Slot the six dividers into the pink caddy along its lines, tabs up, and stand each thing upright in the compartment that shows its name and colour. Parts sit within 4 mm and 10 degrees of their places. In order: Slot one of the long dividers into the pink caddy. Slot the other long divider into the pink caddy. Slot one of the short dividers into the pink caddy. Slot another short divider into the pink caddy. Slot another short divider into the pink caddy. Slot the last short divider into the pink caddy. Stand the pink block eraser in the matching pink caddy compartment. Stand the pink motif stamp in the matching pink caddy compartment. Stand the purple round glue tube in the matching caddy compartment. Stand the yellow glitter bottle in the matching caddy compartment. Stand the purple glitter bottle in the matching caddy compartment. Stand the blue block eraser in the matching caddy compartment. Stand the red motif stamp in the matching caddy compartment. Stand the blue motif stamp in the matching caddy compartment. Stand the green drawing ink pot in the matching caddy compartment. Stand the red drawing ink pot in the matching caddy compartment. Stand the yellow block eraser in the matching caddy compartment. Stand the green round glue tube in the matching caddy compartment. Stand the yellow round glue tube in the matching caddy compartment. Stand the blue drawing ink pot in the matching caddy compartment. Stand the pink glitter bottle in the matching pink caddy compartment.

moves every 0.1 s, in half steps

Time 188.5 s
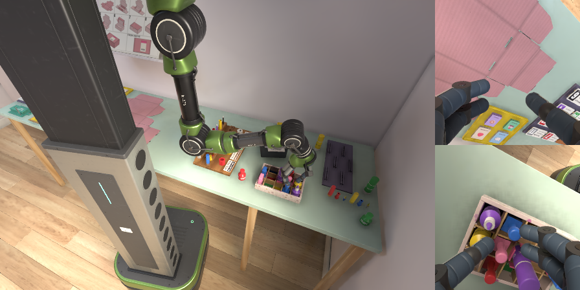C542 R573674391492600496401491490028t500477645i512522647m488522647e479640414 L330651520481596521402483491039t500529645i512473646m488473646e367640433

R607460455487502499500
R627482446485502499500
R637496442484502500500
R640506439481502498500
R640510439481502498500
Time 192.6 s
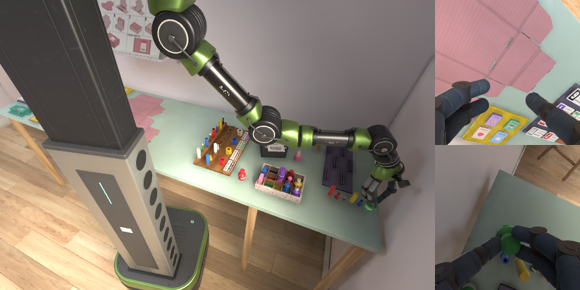C542 R635669366494595470401491492010t500487644i512512646m488514646e537615400 L331651520481596521402483491039t500529645i512473646m488473646e367640433

R419406559502472500500
R391424560500462502500
R369452556500456502500
R359470555500452502500
R354484552503450503500
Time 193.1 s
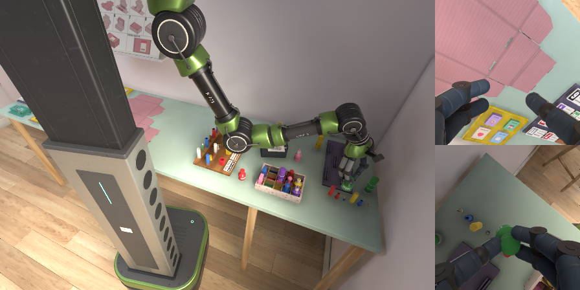C542 R612657378503595470407491464009t500487644i512512646m488514646e517630405 L331651520481596521402483491039t500529645i512473646m488473646e367640433

R354488552503450503500
R353490550501450504500
R351490550500448502500
R351490550501448504500
R352492552501448504500
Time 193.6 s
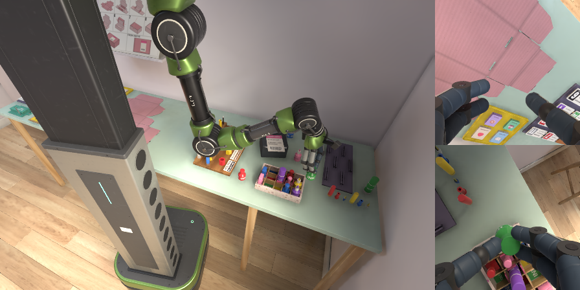C542 R582654389512595473427490433009t500487644i512512646m488514646e490639411 L331651520481596521402483491039t500529645i512473646m488473646e367640433

R354502552501448504500
R359518548503448503500
R374550543503452503500
R393580537500460502500
R426600527500472502500
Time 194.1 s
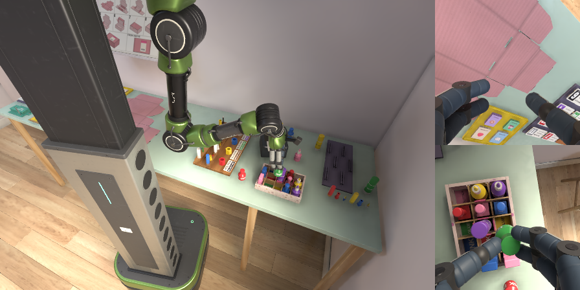C542 R556663399519596478453490412009t500487644i512512646m488514646e463640418 L330651520481596521402483491039t500529645i512473646m488473646e367640433

R456598516500484502500
R481570506
R492538500
hold
R500504498
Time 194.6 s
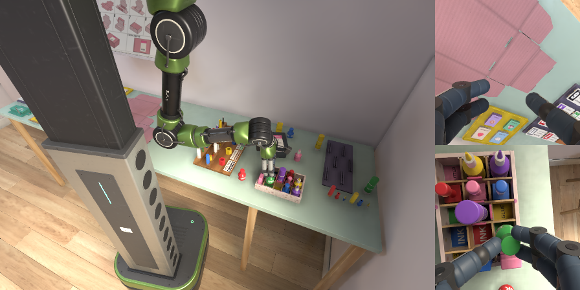C542 R552674401520596479458489410009t500487644i512512646m488514646e453638421 L330651520481596521402483491039t500529645i512473646m488473646e367640433

hold
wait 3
R502500498
R502500498500498500500
Rt500520490i500481491m500480491
hold
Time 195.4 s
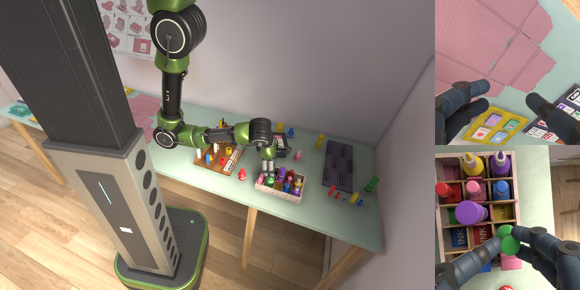C542 R552674400520596480458489410009t500486644i512512646m488514646e454638421 L330651520481596521402483491039t500529645i512473646m488473646e367640433

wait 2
R500500500502500502500
R500512500
R500524500
R500538500
R500544500
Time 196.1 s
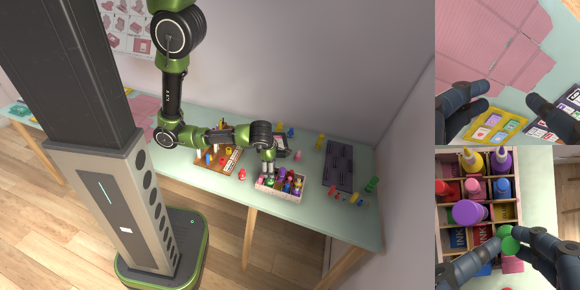C542 R552678401519596481458490410009t500486644i512512646m488514646e454638421 L330651520481596521402483491039t500529645i512473646m488473646e367640433

R500542498
R500534498
R500522498
R498514498
hold
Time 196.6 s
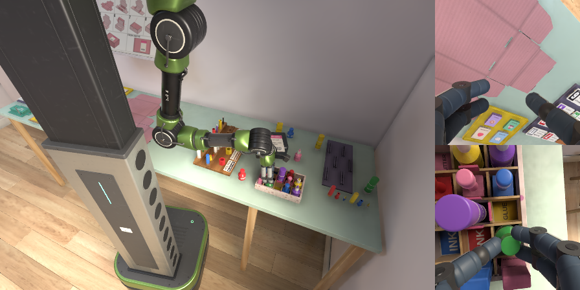C542 R552684401519596481458490410009t500486644i512512646m488514646e453637422 L330651520481596521402483491039t500529645i512473646m488473646e367640433

hold
R500500500
hold
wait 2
Rt500510496i500490496m500490496
Rt500499500i500499500m500499500
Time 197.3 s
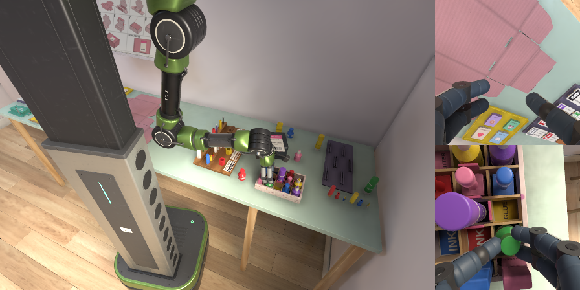C542 R552685401519596481458490410010t500486644i512512646m488514646e453637422 L330651520481596521402483491039t500529645i512473646m488473646e367640433

Rt500499500i500501500m500501500
Rt500498500i500503500m500503500
R500500498m500503500
hold
Ri500501500
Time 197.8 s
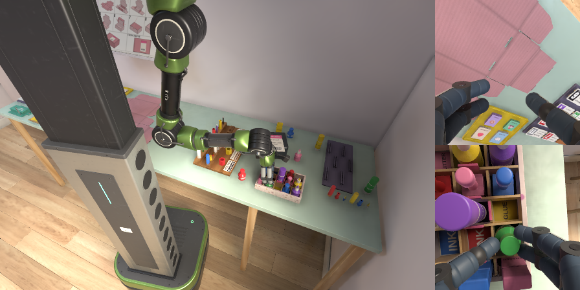C542 R552685401519596481458490410016t500483644i512516646m488517646e453637422 L330651520481596521402483491039t500529645i512473646m488473646e367640433

hold
hold
hold
R500478498
R496456501500500502500t500496500i500505500m500503500
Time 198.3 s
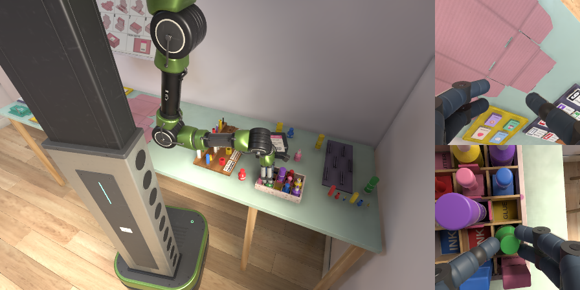C542 R552683401519596481458490410017t500483644i512516646m488518646e453637422 L330651520481596521402483491039t500529645i512473646m488473646e367640433

R474440512502496508500t500495500i500506500m500504500
R450444526505490513500t500495501
R428460537508486519500m500503500
R416478544509482521500t500498501
R409496549510478524500i500501501
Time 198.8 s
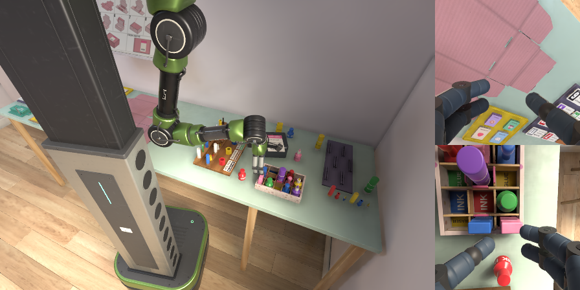C542 R540674407510598486467490406027t500477645i512522646m488522646e449636422 L330651520481596521402483491039t500529645i512473646m488473646e367640433

R407512552508476525500
R418534545507476523500
R436548533506480517500
R461542519505488511500
hold
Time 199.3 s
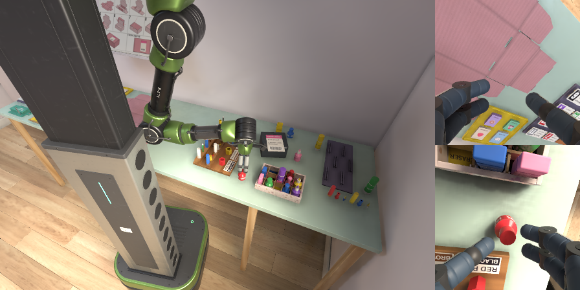C542 R526681415499600490482490402028t500477645i512523647m488522646e440633423 L330651520481596521402483491039t500529645i512473646m488473646e367640433

hold
hold
hold
hold
R500518498
R502532498t500504500i500495499m500497500
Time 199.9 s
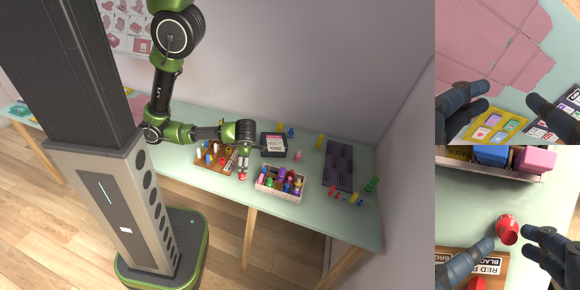C542 R525683416498600491482491402028t500477645i512522647m488522646e440633423 L330651520481596521402483491039t500529645i512473646m488473646e367640433

R500532498i500494499m500490500
Rt500504500
R500506498t500504500i500496500m500496500
Rt500504500i500496500m500497500
Rt500504500i500496500
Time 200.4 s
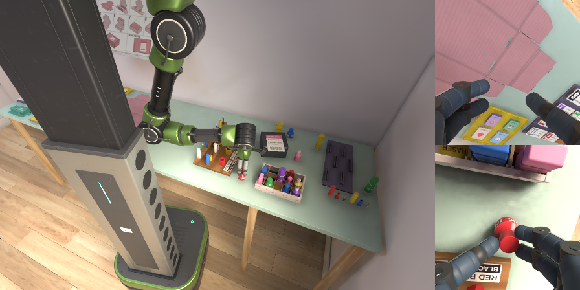C542 R525686416499600491482491402015t500483645i512516646m488515646e439633423 L330651520481596521402483491039t500529645i512473646m488473646e367640433

Rt500505498i500497499m500496499
Rt500516492i500488495m500487494
R500498498t500526486i500480491m500479490
R500484498t500523487i500481491
R500470498t500522488i500480491
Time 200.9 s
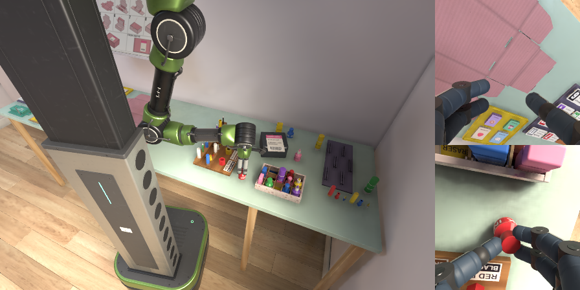C542 R525685416499600491482491402009t500487643i512514646m488513646e439633423 L330651520481596521402483491039t500529645i512473646m488473646e367640433

R502460500t500522489m500479491
R502458500t500523488i500479490m500478489
R502470498
R500484498
hold
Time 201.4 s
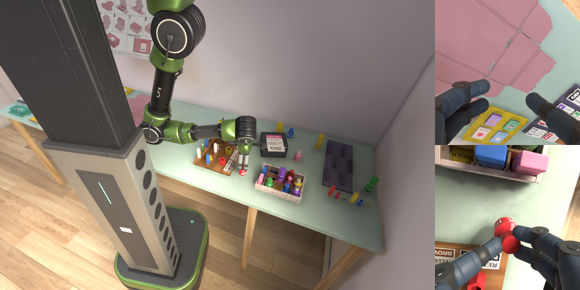C542 R525679415499600491482491402009t500487643i512514646m488513646e440633423 L330651520481596521402483491039t500529645i512473646m488473646e367640433

hold
hold
R505470497
R516442496498502500500
R538426495499506496500
R558428495500512490500
